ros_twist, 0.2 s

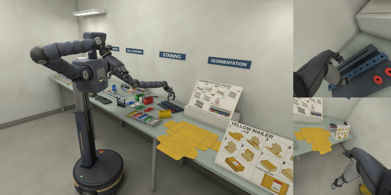R 425 -332 533, 0 0 -100, 100 0 0, 96, tips 15 -12 123, 21 106 124, 4 106 125, -13 107 122, -28 104 102. L 678 521 95, 0 0 -100, -67 -74 0, 55, tips 15 -11 124, 24 -80 126, 6 -83 125, -10 -40 66, -22 -39 60. Base. Camera 836 -1223 777, -23 90 -36, 97 26 2

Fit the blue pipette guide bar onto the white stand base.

right_twist: {linear: {x: 0.000, y: 0.000, z: 0.000}, angular: {x: 0.00, y: 0.00, z: 0.00}}
right_gripper: {position: 0.096}
right_thumb: {thumb_x: 0.000, thumb_y: 0.000, thumb_z: 0.000}
right_index: {index_x: 0.000, index_y: 0.000, index_z: 0.000}
right_middle: {middle_x: 0.000, middle_y: 0.000, middle_z: 0.000}
right_ring: {ring_x: 0.000, ring_y: 0.000, ring_z: 0.000}
right_little: {little_x: 0.000, little_y: 0.000, little_z: 0.000}
left_twist: {linear: {x: -0.045, y: -0.005, z: -0.063}, angular: {x: 0.00, y: 0.00, z: 0.00}}
left_gripper: {position: 0.036}
left_thumb: {thumb_x: 0.000, thumb_y: -0.029, thumb_z: 0.000}
left_index: {index_x: 0.000, index_y: 0.025, index_z: 0.000}
left_middle: {middle_x: 0.000, middle_y: 0.038, middle_z: 0.000}
left_ring: {ring_x: 0.000, ring_y: 0.000, ring_z: 0.000}
left_little: {little_x: 0.000, little_y: 0.000, little_z: 0.000}
cmd_vel: {linear: {x: 0.000, y: 0.000}, angular: {z: 0.00}}
